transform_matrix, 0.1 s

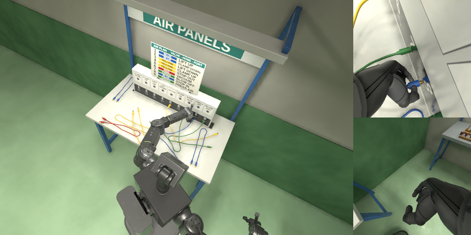R 389 -374 1052, 10 61 -78, 64 -64 -42, 14, tips 14 21 90, 14 58 92, 5 37 62, -8 34 56, -18 33 50. L 686 404 872, 73 -37 -58, 29 -60 75, 4, tips 14 -27 91, 15 -49 93, 6 -38 53, -9 -36 46, -18 -35 42. Base. Camera -123 -183 2212, 41 41 -81, 80 -60 10
right matrix: 0.759 0.643 0.101 0.389 0.461 -0.641 0.614 -0.374 0.459 -0.419 -0.783 1.052; gripper: 0.014; thumb: 0.014 0.021 0.090; index: 0.014 0.058 0.092; middle: 0.005 0.037 0.062; ring: -0.008 0.034 0.056; little: -0.018 0.033 0.050
left matrix: 0.625 0.287 0.726 0.686 0.708 -0.601 -0.371 0.404 0.330 0.746 -0.579 0.872; gripper: 0.004; thumb: 0.014 -0.027 0.091; index: 0.015 -0.049 0.093; middle: 0.006 -0.038 0.053; ring: -0.009 -0.036 0.046; little: -0.018 -0.035 0.042
base: 0.000 0.000 0.000

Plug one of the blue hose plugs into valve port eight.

right matrix: 0.760 0.642 0.101 0.389 0.461 -0.641 0.614 -0.374 0.459 -0.420 -0.783 1.052; index: 0.014 0.058 0.091; middle: 0.005 0.037 0.063
left matrix: 0.624 0.284 0.728 0.689 0.707 -0.602 -0.371 0.400 0.332 0.746 -0.577 0.868; gripper: 0.000; thumb: 0.016 -0.040 0.083; index: 0.018 -0.037 0.084; middle: 0.006 -0.037 0.057; ring: -0.009 -0.034 0.048; little: -0.018 -0.035 0.044
